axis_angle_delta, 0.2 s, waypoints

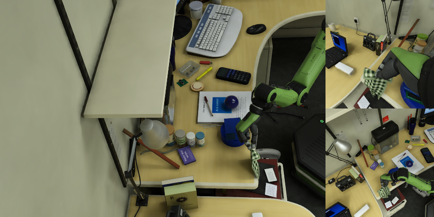R 715 -74 132, 20 48 -86, 88 -47 -6, 0, tips 15 38 125, 17 52 126, 6 44 67, -10 41 60. Camera 1475 540 1452, -36 -57 -74, -77 63 -12

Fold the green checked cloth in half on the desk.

position: 2.1 -1.8 -0.7; rotation: -0.71 -0.42 -0.56 1.8; gripper: 0.0; thumb: 0.1 0.9 -0.3; index: 0.1 -0.7 -0.2; middle: 0.0 0.0 0.0; ring: 0.0 0.0 0.0
